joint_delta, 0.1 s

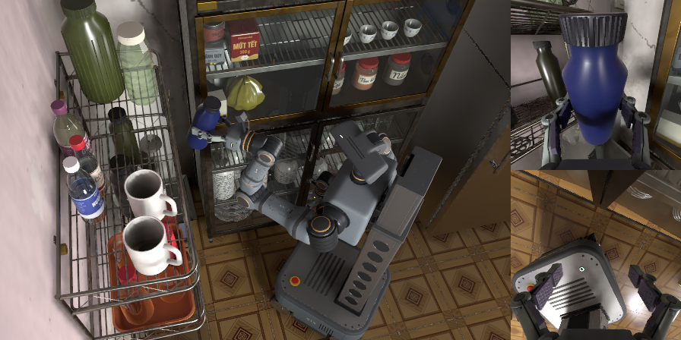R joints -41 -5 123 -4 -82 22, 214 -202 401, 0 0 -100, -42 -91 0, 106. L joints 75 -6 122 -13 -107 -10, 527 223 1213, 99 10 -1, 10 -99 -7, 69. Torso joints 426. Camera -85 992 2326, 28 -51 -81, -85 -52 4

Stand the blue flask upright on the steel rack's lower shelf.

R500501500501500500500 L548518460448569461490
